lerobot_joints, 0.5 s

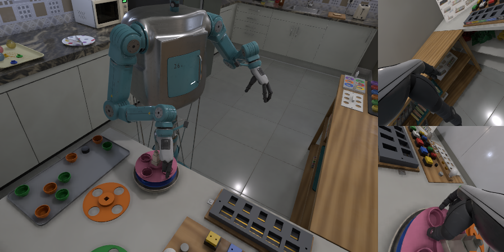R joints -6 13 -8 126 -17 -92 49, 366 -296 922, 0 0 -100, 76 -65 0, 34, tips 15 12 124, 15 80 126, 6 44 71. L joints 3 44 -3 144 32 -96 36, 360 283 1053, 0 0 -100, -100 0 0, 96, tips 15 12 123, 21 -106 124, 4 -106 125. Torso joints 421. Base. Camera 842 -706 1632, -54 58 -61, 69 72 8
{"right_j1.pos": -6.2, "right_j2.pos": 12.8, "right_j3.pos": -7.7, "right_j4.pos": 126.4, "right_j5.pos": -17.2, "right_j6.pos": -91.6, "right_j7.pos": 48.5, "right_grip.pos": 36, "right_thumb_x.pos": 14.9, "right_thumb_y.pos": 12.5, "right_thumb_z.pos": 124.5, "right_index_x.pos": 15.1, "right_index_y.pos": 80.3, "right_index_z.pos": 125.7, "right_middle_x.pos": 6.3, "right_middle_y.pos": 43.6, "right_middle_z.pos": 70.7, "left_j1.pos": 3.4, "left_j2.pos": 44.0, "left_j3.pos": -2.8, "left_j4.pos": 143.9, "left_j5.pos": 32.0, "left_j6.pos": -95.6, "left_j7.pos": 35.8, "left_grip.pos": 100, "left_thumb_x.pos": 15.1, "left_thumb_y.pos": 12.0, "left_thumb_z.pos": 123.1, "left_index_x.pos": 21.2, "left_index_y.pos": -105.7, "left_index_z.pos": 124.2, "left_middle_x.pos": 4.1, "left_middle_y.pos": -106.2, "left_middle_z.pos": 125.3, "t1.pos": 421.5, "forward.pos": 0.0, "left.pos": 0.0, "turn_left.pos": 0.0}

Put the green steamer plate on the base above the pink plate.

{"right_j1.pos": -5.8, "right_j2.pos": 12.8, "right_j3.pos": 2.0, "right_j4.pos": 126.9, "right_j5.pos": -12.8, "right_j6.pos": -88.2, "right_j7.pos": 51.3, "right_grip.pos": 44, "right_thumb_x.pos": 14.9, "right_thumb_y.pos": 7.5, "right_thumb_z.pos": 124.5, "right_index_x.pos": 15.1, "right_index_y.pos": 86.2, "right_index_z.pos": 125.7, "right_middle_x.pos": 6.3, "right_middle_y.pos": 43.6, "right_middle_z.pos": 73.7, "left_j1.pos": 3.4, "left_j2.pos": 44.0, "left_j3.pos": -2.9, "left_j4.pos": 143.9, "left_j5.pos": 31.9, "left_j6.pos": -95.7, "left_j7.pos": 35.8, "left_grip.pos": 100, "left_thumb_x.pos": 15.1, "left_thumb_y.pos": 12.0, "left_thumb_z.pos": 123.1, "left_index_x.pos": 21.2, "left_index_y.pos": -105.7, "left_index_z.pos": 124.2, "left_middle_x.pos": 4.1, "left_middle_y.pos": -106.2, "left_middle_z.pos": 125.3, "t1.pos": 421.4, "forward.pos": 0.1, "left.pos": 0.1, "turn_left.pos": 0.0}
